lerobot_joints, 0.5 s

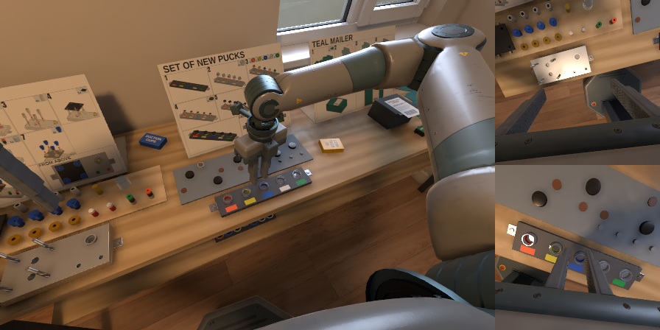R joints 97 41 -103 126 -91 80 -114, 478 -166 814, 0 0 -100, 33 -94 0, 29. L joints 111 62 -80 135 117 -103 76, 388 295 1015, 0 0 -100, 0 -100 0, 128. Torso joints 586. Camera 128 -23 1307, 62 -19 -76, -29 -96 0
{"right_j1.pos": 96.6, "right_j2.pos": 40.5, "right_j3.pos": -103.2, "right_j4.pos": 126.1, "right_j5.pos": -91.2, "right_j6.pos": 79.8, "right_j7.pos": -114.5, "right_grip.pos": 23, "left_j1.pos": 110.8, "left_j2.pos": 62.4, "left_j3.pos": -80.1, "left_j4.pos": 134.9, "left_j5.pos": 117.3, "left_j6.pos": -102.6, "left_j7.pos": 76.4, "left_grip.pos": 100, "t1.pos": 585.7}

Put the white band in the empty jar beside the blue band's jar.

{"right_j1.pos": 95.8, "right_j2.pos": 24.5, "right_j3.pos": -101.3, "right_j4.pos": 105.3, "right_j5.pos": -87.2, "right_j6.pos": 79.9, "right_j7.pos": -119.5, "right_grip.pos": 24, "left_j1.pos": 110.9, "left_j2.pos": 62.5, "left_j3.pos": -80.0, "left_j4.pos": 134.9, "left_j5.pos": 117.4, "left_j6.pos": -102.6, "left_j7.pos": 76.4, "left_grip.pos": 100, "t1.pos": 585.2}
